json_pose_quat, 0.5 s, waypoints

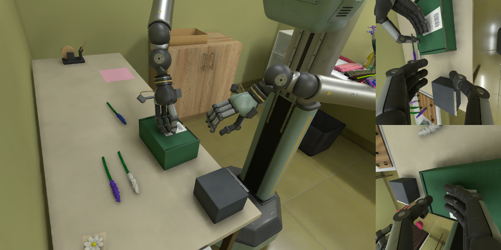R 534 -7 121, 3 50 -87, -3 -87 -50, 23, tips 0 -21 145, 23 20 147, 0 20 147, -23 19 147. L 421 105 170, 58 -24 -78, -77 16 -62, 44, tips 0 32 145, 23 -30 147, 0 -30 147, -23 -30 146. Base. Camera 840 545 602, -46 -67 -59, -86 50 10
{"right": {"position": [0.534, -0.007, 0.121], "rotation": [0.257, -0.966, 0.019, -0.009], "gripper": 0.023, "thumb": [0.000, -0.021, 0.145], "index": [0.023, 0.020, 0.147], "middle": [0.000, 0.020, 0.147], "ring": [-0.023, 0.019, 0.147]}, "left": {"position": [0.421, 0.105, 0.170], "rotation": [0.163, -0.581, 0.744, -0.287], "gripper": 0.044, "thumb": [0.000, 0.032, 0.145], "index": [0.023, -0.030, 0.147], "middle": [0.000, -0.030, 0.147], "ring": [-0.023, -0.030, 0.146]}, "base": [0.000, 0.000, 0.000]}

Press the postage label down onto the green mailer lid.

{"right": {"position": [0.517, -0.010, 0.107], "rotation": [0.258, -0.966, 0.019, -0.010], "gripper": 0.022, "middle": [0.000, 0.019, 0.147]}, "left": {"position": [0.420, 0.103, 0.170], "rotation": [0.162, -0.581, 0.744, -0.288], "index": [0.023, -0.030, 0.146]}}
